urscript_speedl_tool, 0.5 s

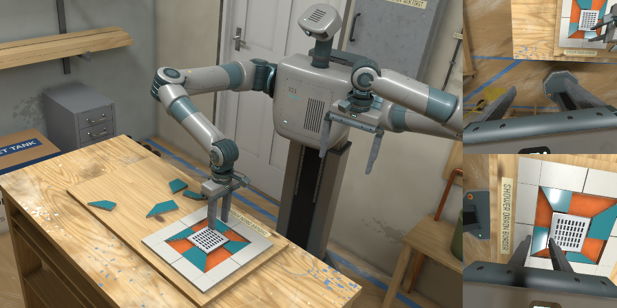R 31 933 1176, 0 100 0, -70 0 -71, 46. L 377 646 1129, 0 100 0, -83 0 55, 128. Camera 974, 4 50 87, 100 -8 0

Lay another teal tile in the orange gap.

speedl(in_tool([-0.049, -0.009, -0.049, 0.00, -0.01, 0.29]), a=5) # right
rq_move(114) # right
speedl(in_tool([0.000, -0.001, 0.000, 0.00, 0.00, 0.00]), a=5) # left
rq_move(0) # left
